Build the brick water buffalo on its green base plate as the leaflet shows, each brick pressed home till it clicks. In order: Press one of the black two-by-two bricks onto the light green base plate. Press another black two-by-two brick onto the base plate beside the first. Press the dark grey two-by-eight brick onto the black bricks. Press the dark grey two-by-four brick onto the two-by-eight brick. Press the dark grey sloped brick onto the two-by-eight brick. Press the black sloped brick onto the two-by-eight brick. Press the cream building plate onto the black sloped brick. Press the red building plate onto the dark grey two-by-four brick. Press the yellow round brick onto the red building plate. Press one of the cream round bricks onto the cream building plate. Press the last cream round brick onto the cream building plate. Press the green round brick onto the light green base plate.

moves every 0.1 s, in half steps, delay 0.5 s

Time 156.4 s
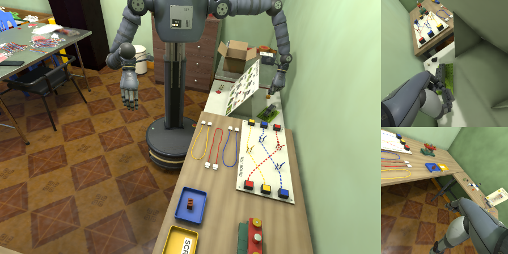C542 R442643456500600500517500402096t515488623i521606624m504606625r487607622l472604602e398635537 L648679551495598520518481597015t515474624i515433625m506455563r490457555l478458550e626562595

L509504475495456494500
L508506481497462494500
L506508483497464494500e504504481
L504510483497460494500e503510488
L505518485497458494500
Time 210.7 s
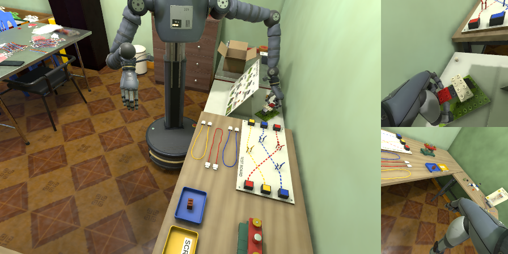C542 R442643456500600500517500402096t515488623i521606624m504606625r487607622l472604602e398635537 L647694530485599494438495578022t517479606i517428608m507455563r489457556l478458551e626577589

Lt500501501m500500503r500500502l500500502
L500496500
L500488500l500500502
L500476500r500501501
L502468504l501500501
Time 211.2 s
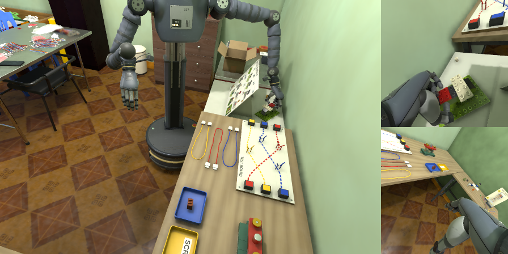C542 R442643456500600500517500402096t515488623i521606624m504606625r487607622l472604602e398635537 L647694530485599494438495578023t517479606i516426608m507456573r490458563l478461557e626577589

L507466507r500501501
L515470509
L517478508r500500501
L511488505
hold
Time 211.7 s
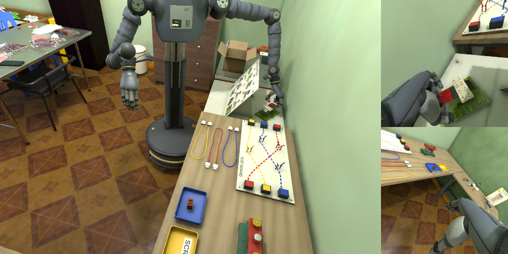C542 R442643456500600500517500402096t515488623i521606624m504606625r487607622l472604602e398635537 L647689530485599494438495578024t517480607i516426608m507456574r490459565l478461559e626573591

L500500500
hold
hold
hold
Lt500501503i500497505m499500504
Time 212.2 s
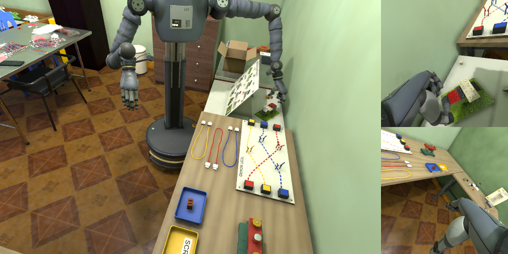C542 R442643456500600500517500402096t515488623i521606624m504606625r487607622l472604602e398635537 L650685532485599494438495578024t517480607i516426608m507456574r490460566l479461560e626570594

Lt502509512i501487514m499498521
Lt500521516i504476516m498478542
Lt499528512i506474509m500445544
Lt500522504i505486503m501447528
Lt499510500i504496501m502464509
Lt498504499i502498500m501483500
hold
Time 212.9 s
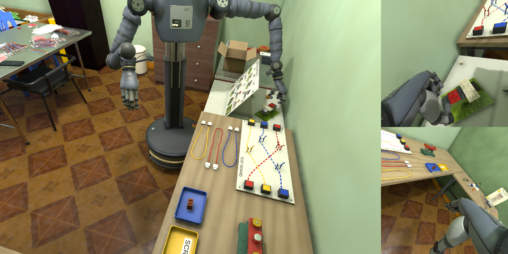C542 R442643456500600500517500402096t515488623i521606624m504606625r487607622l472604602e398635537 L650685532485599494438495578034t518486615i516417619m506457588r490460566l479461560e626570594

hold
L500482500
L500464502500502500500
L497460508502512500500
L493464515506524497500t500496501i500506501m500504500
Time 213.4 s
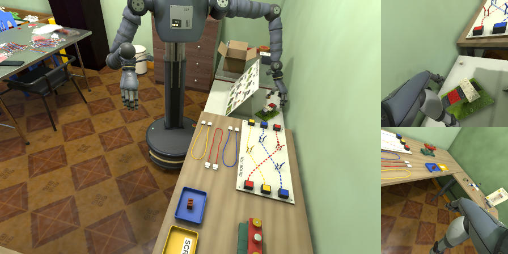C542 R442643456500600500517500402096t515488623i521606624m504606625r487607622l472604602e398635537 L650685532485599494438495578096t516512623i523396625m506396626r490460566l479461560e626570594

L496474524508532497500t500489501i500514501m500512500
L499486532506532497500t500488501i500514501m500512500
L504492536504532498500t500487500i500511500m500512500e492494523
L507500550504538498500t500488500i500511500m500512500
L515510563506544495500t500487500i500510500m500512500
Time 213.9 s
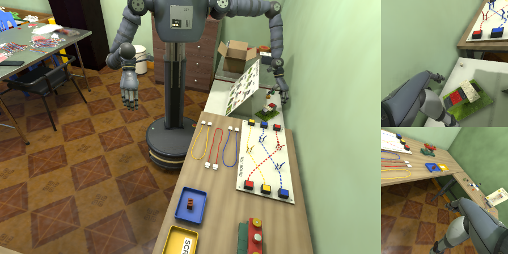C542 R442643456500600500517500402096t515488623i521606624m504606625r487607622l472604602e398635537 L649678533485599496443494582096t515512623i523395624m506394625r490460566l479461560e626564598

L521518566503548494500t500487500i500511500m500512500
L525526572503548492500t500497500i500500499m500501500
L529530571501548490500t500493499i500503499m500503499r500500498l500500499
L529532571499548490500t500497500i500503500m500504500r501500500l501500500
L527530570497548488500r500500501l501500500
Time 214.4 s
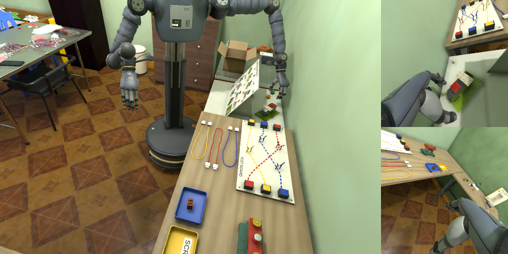C542 R442643456500600500517500402096t515488623i521606624m504606625r487607622l472604602e398635537 L650676542487599505467491594068t515495624i523413626m506411625r490460566l479461560e625563603

L523528566495548486500t500499500i500501500m500501500r500500501
L514526559495546486500t500491499i500504499m500503499r500500498l500500499
L505522550495542486500t500498500i500502500m500502500r500500499l499500500e501528474
L494518537495536488500t500494499i500504500m500505499r500500498l500500499e497522492
L489516525497528490500t500505501i500498501m500499501r500500501l500500501e498516502
